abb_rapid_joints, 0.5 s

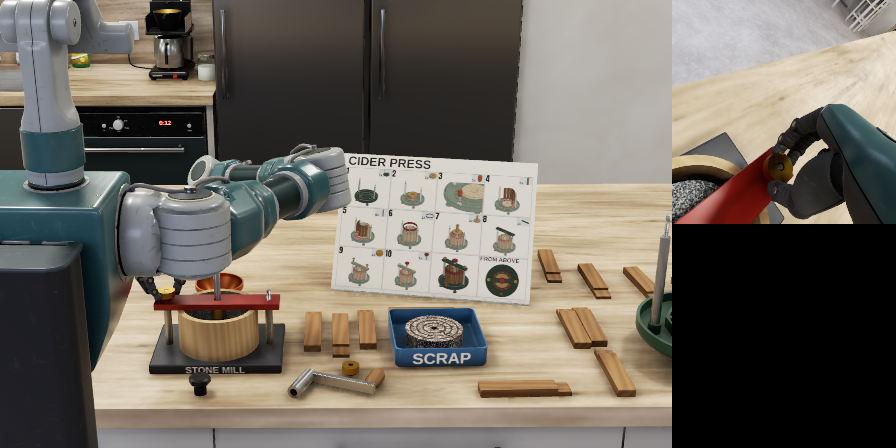R joints 86 29 -102 73 130 -70 -85, 538 -30 128, -4 0 -100, -47 88 1, 21, tips 13 29 124, 23 66 125, 5 64 124, -10 40 62, -21 39 56. Torso joints 834. Base. Camera -1107 -382 879, 94 2 -35, 2 -100 0
MoveAbsJ [86.2,29.3,-101.5,73.3,129.5,-70.4,-84.5], vmax, fine, tool0;
g_MoveTo 20.8;
Set_thumb [12.8,29.1,123.7];
Set_index [23.3,66.0,125.2];
Set_middle [5.0,63.9,124.1];
Set_ring [-9.6,40.2,61.8];
Set_little [-20.6,39.1,55.9];
Set_torso [834.2];
Set_base [0.0,0.0,0.0];

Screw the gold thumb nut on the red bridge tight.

MoveAbsJ [99.4,37.7,-120.2,96.9,115.3,-30.8,-29.1], vmax, fine, tool0;
g_MoveTo 7.7;
Set_thumb [17.5,40.8,120.9];
Set_index [22.6,59.1,124.0];
Set_middle [6.1,61.8,123.5];
Set_ring [-9.5,41.2,56.3];
Set_little [-20.7,39.8,51.8];
Set_torso [832.2];
